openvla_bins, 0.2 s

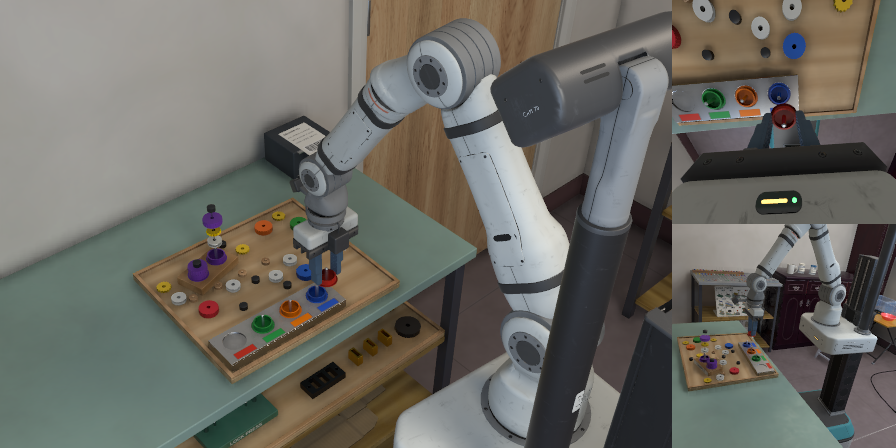R -18 86 1587, 0 78 63, 77 -40 50, 34. Base. Camera 1161, 0 -78 -63

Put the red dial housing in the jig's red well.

97 140 112 128 128 128 64 128 128 128
